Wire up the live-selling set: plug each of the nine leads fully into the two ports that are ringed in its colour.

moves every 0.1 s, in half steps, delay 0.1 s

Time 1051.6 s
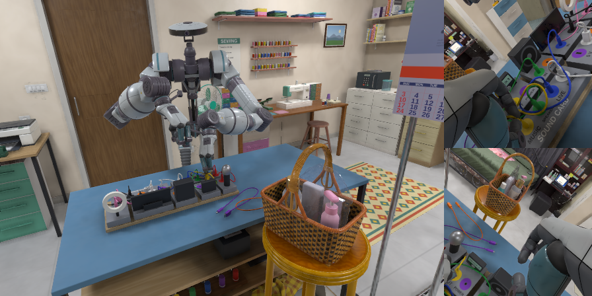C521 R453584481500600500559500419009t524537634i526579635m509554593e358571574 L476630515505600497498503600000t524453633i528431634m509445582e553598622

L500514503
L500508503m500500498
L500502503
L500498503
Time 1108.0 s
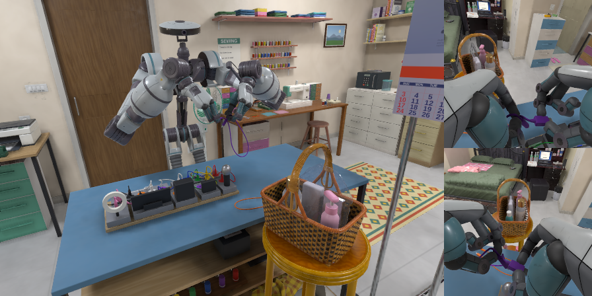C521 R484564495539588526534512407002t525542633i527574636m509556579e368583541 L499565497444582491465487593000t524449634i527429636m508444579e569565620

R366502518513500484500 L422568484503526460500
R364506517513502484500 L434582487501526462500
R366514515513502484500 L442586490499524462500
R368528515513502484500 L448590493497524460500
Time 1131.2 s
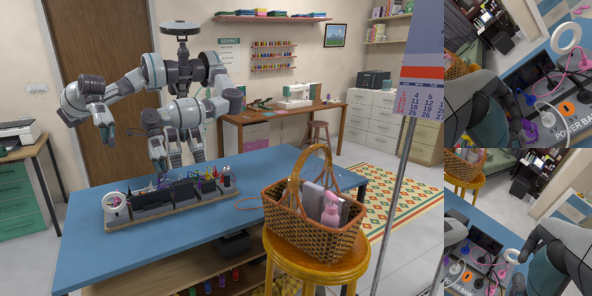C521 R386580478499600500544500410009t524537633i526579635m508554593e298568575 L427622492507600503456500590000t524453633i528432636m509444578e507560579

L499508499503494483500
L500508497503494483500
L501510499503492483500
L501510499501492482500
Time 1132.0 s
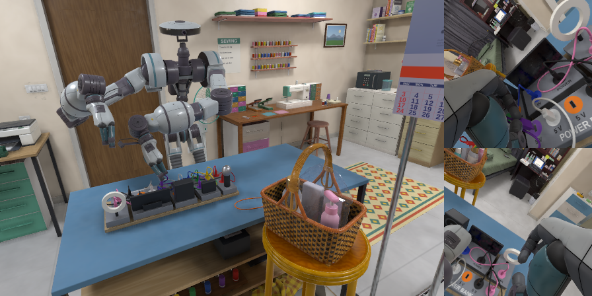C521 R385581478499600500544500410009t524537633i526579635m508554593e298568575 L428625492529595508450508586000t524453633i528433636m509444578e493560576

hold
hold
hold
hold
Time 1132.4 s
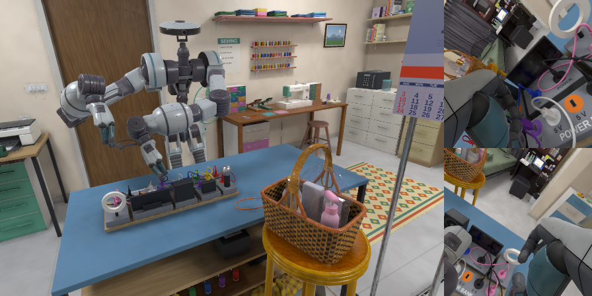C521 R386580478500600500544500410009t524537633i526579635m508554593e298568575 L429625492531595509449509586000t524453633i528433636m509444578e491561577

hold
hold
L499500499
hold
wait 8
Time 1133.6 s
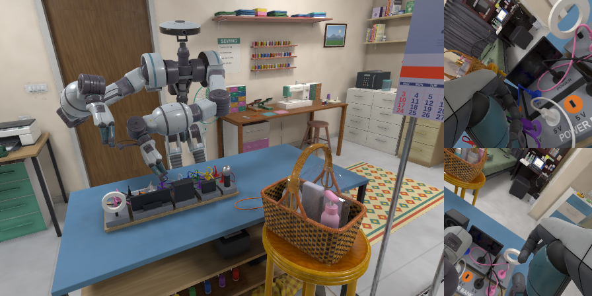C521 R386580478500600500544500410009t524537633i526579635m508554593e298568575 L428625492531595508449509586000t524453633i528433636m509444578e491561577

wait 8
L499496499501500499500
L497490497
L497484497501502496500
L497486497501502496500
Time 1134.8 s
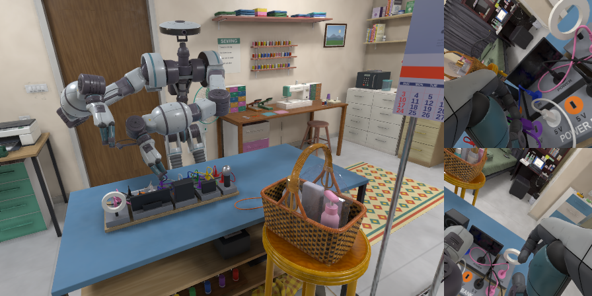C521 R386580478500600500544500410009t524537633i526579635m508554593e298568575 L428624491532594509449509586000t524453633i528433636m509444578e490560576

L499498499
L501510499
L503518500
L503518500
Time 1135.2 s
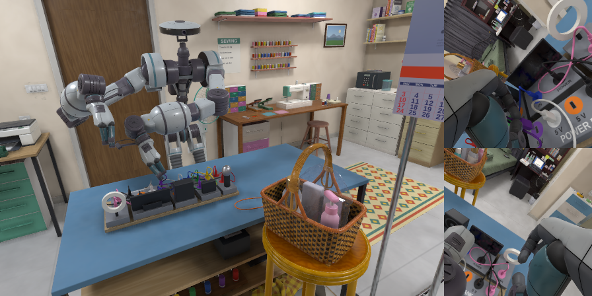C521 R385580478500600500544500410009t524537633i526579635m508554593e298568575 L428624491533594509450509586000t524453633i528433636m509444578e489560576

L501514501
L501508504
hold
hold
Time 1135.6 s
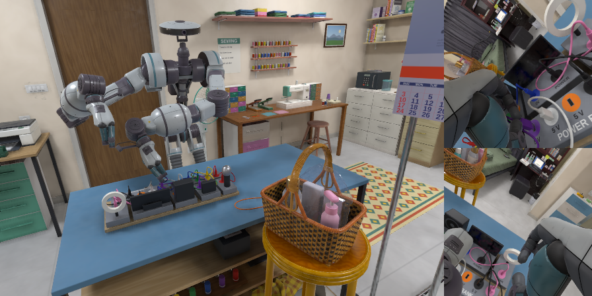C521 R386580478500600500544500410009t524537633i526579635m508554593e298568575 L428626492533594509450509586000t524453633i528433636m509444578e489561577

hold
hold
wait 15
L501504501
L501506501
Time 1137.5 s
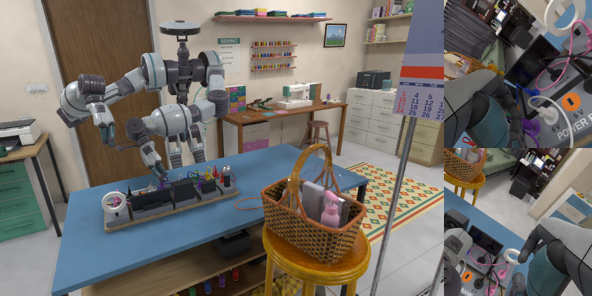C521 R386580478500600500544500410009t524537633i526579635m508554593e298568575 L428626492533594509450509586000t524453633i528433636m509444578e489561577

L503508500
L503508500
hold
hold
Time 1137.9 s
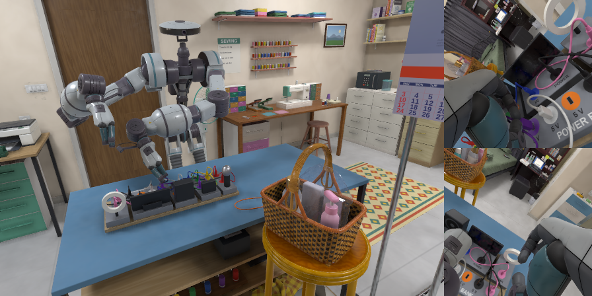C521 R386580478500600500544500410009t524537633i526579635m508554593e298568575 L429627492533594509450509586000t524453633i528433636m509444578e490562577

L500504500
hold
hold
L500510500
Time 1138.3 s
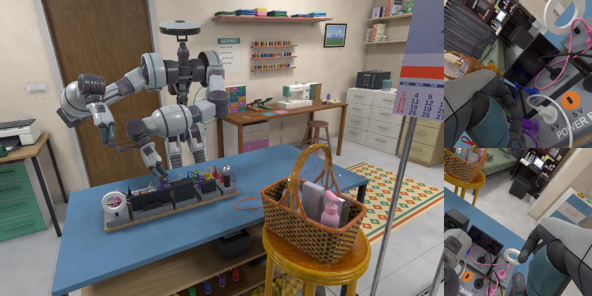C521 R386580478500600500544500410009t524537633i526579635m508554593e298568575 L429627492533594509450509586000t524453633i528433636m509444578e490562577

L500514500
L500520500
L501520501
L501524501
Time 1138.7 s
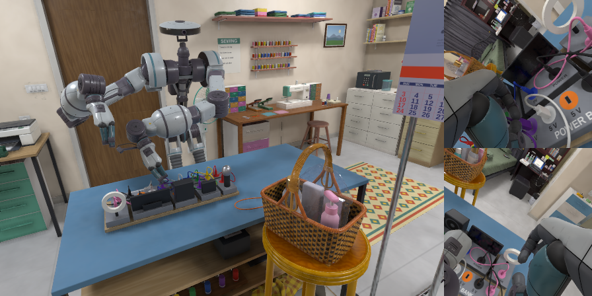C521 R386580478500600500544500410009t524537633i526579635m508554593e298568575 L428629492533594509450509586000t523454633i528433635m509444578e489563577

L503522500e497518506
L503526500e497526508
L503528503e496532510
L503530503
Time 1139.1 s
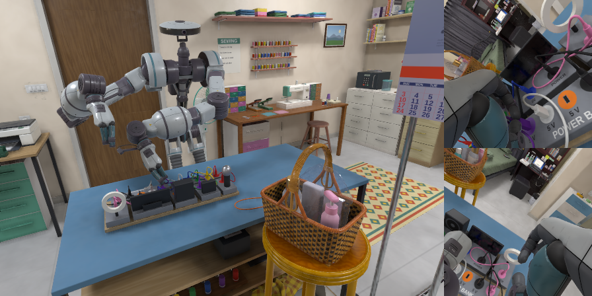C521 R386580478499600500544500410009t524537633i526579635m508554593e298568575 L428630492533594509450509586000t523454632i528432634m509444578e489565578

L503528500
L503522500
L503514500
L503508500
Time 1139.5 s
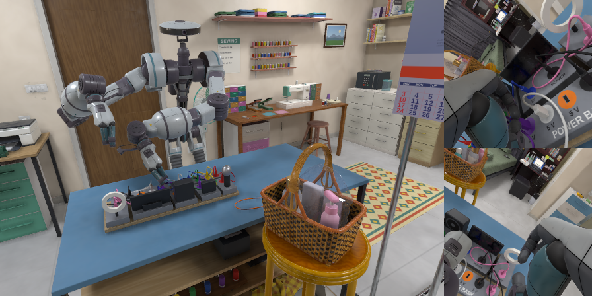C521 R386580478499600500544500410009t524537633i526579635m508554593e298568575 L428630492533594508450509586000t523453632i528432634m509444578e489567579

L501502501
L501502501
hold
hold
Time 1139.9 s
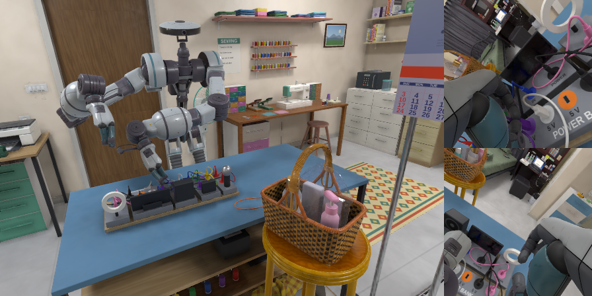C521 R385580477500600500544500410009t524537633i526579635m508554593e298568575 L428629492533594509450509586000t523454633i528432635m509444578e489567578

hold
hold
L503500503
L503496503
hold
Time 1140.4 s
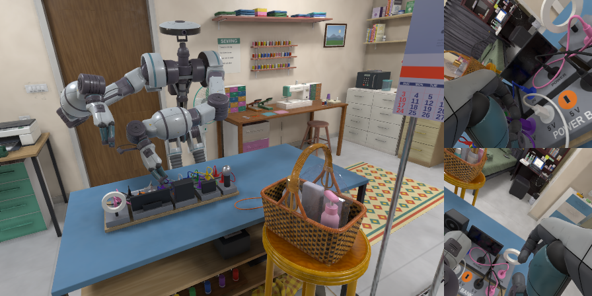C521 R385580478500600500544500410009t524537633i526579635m508554593e298568575 L429629492533594509450509586000t523453633i528432635m509444578e489566578

hold
hold
Lt501495497i500505497m500501501
Lt501501499i500498499m500501506
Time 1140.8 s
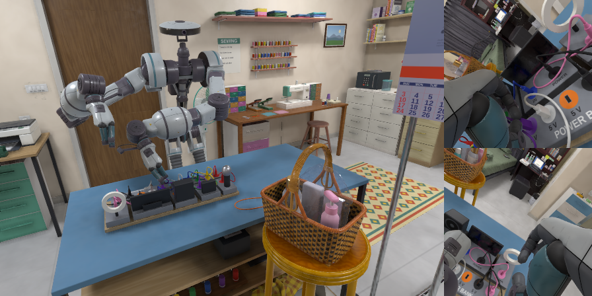C521 R386580477500600500544500410009t524537633i526579635m508554593e298568575 L429629492533594509450509586000t524453633i528433636m509444578e489566578

Lt500507500i498491500m500502512
Lt500509501i498488500m500500510
Lt500508500m500499508
Lt500504500m500500504
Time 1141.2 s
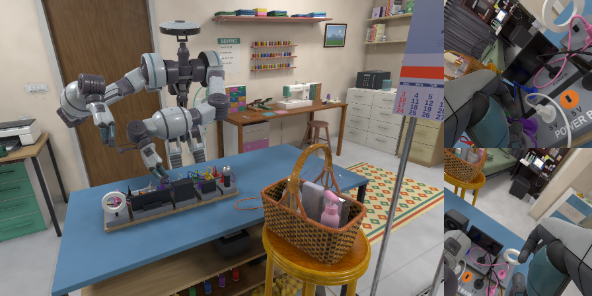C521 R386580478500600500544500410009t524537633i526579635m508554593e298568575 L429629492533594509450509586005t524460633i526423635m509446589e489566578

Li500499500m500500502
Lm500500501
Lm500500501
hold
R507500499501500499500 L500490500
R520500497503502497500 L500474500
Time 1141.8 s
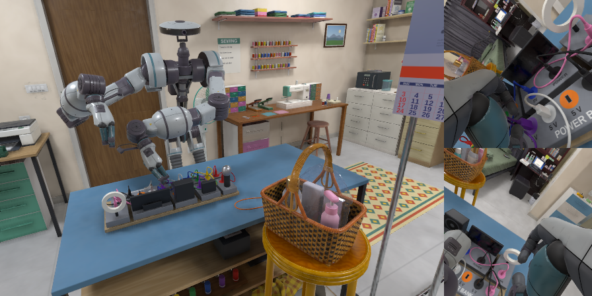C521 R386580478500600500544500410009t524537633i526579635m508554593e298568575 L429629492533594509450509586009t524463633i526421635m509446593e489566578

R541500493504504496500 L507448499
R564500490507504493500 L523426497e531462489
R582500486510504490500 L552414496499502501500e564456493
R595500485511506489500 L589422496499504504500e600462504
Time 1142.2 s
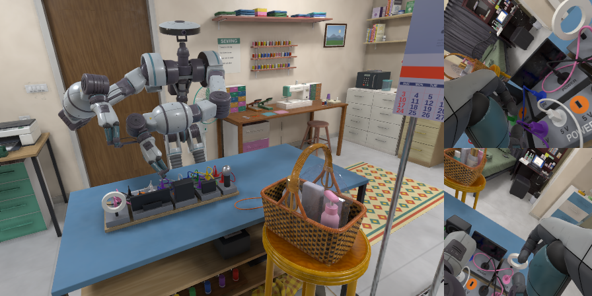C521 R393580477503600503543501410009t524537633i526579635m508554593e303571570 L430619492533594509450509586009t524463633i526421635m509446593e492562577

R600500485510506487500 L617436496496508507500e630452512
R603500485510506487500 L632448496496508507500e641446520
R600500485510506487500 L636460497496508507500e639456534
R600498485510506487500 L634470496496508510500e631478547
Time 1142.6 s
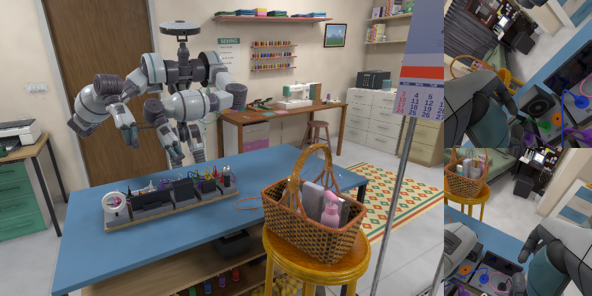C521 R413580474512599511539505408009t524537633i526579635m508554593e320578560 L451605491530595504454511588009t524463633i526421635m509446593e516552579

R600498485510506487500 L636478495496508510500e626488555
R600502485510506487500 L637490496494508508500e619496562
R600500485510506487500 L640498496494508508500e609514570
R600498485510508487500 L640498496494508508500
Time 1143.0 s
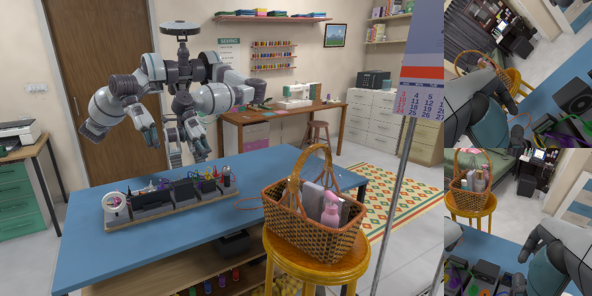C521 R434580471521596518536509407009t524537633i526579635m508554593e337583551 L478601490525597499459511590009t524463633i526421635m509446593e541549589

R600500485510508487500 L639502497496508507500
R600500485509506486500 L637500496494508508500
R600500485509506486500 L637504496494508508500e582500577
R600502485510506484500 L639508495494508508500e576496577
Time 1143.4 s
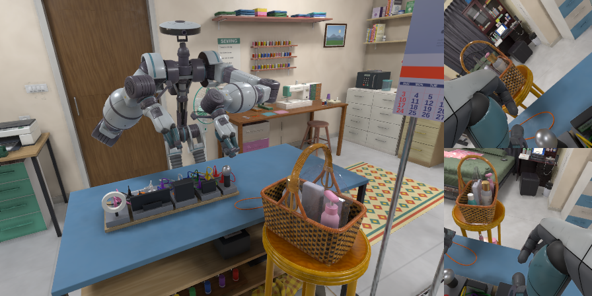C521 R455579468531592523533513406009t524537633i526579635m508554593e355585545 L506600489519598495464512592009t524463633i526421635m509446593e560552605

R600500485510508484500 L636520495494508508500e565502574
R599500486509508486500 L632538496496508510500e554514571
R600500485509506486500 L620562496496510510500e542526565
R600500485509506486500 L610580497494510508500e531534557
